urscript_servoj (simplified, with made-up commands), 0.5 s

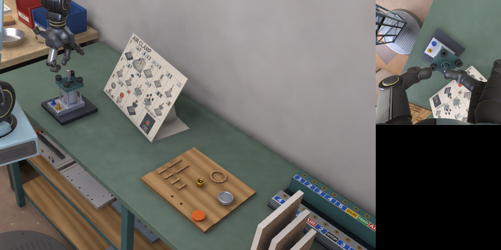R joints -34 9 6 132 0 39 -1, 398 309 222, -1 -1 -100, 75 66 -1, 27, tips 0 -27 158, 30 124 157, 0 24 160, -30 123 159. Torso joints 567. Camera -98 -1224 1187, 48 63 -61, 84 -54 10
servoj([-0.5922, 0.1547, 0.1115, 2.3075, -0.0057, 0.6782, -0.0149])
rq_move(210)
set_thumb([0.000, -0.027, 0.158])
set_index([0.030, 0.124, 0.157])
set_middle([0.000, 0.024, 0.160])
set_ring([-0.030, 0.123, 0.159])
set_torso([0.567])

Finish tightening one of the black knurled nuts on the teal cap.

servoj([-0.5428, 0.1910, 0.2023, 2.2992, -0.0395, 0.6483, -0.5688])
rq_move(209)
set_thumb([0.000, -0.026, 0.158])
set_index([0.030, 0.125, 0.157])
set_middle([0.000, 0.024, 0.161])
set_ring([-0.030, 0.125, 0.156])
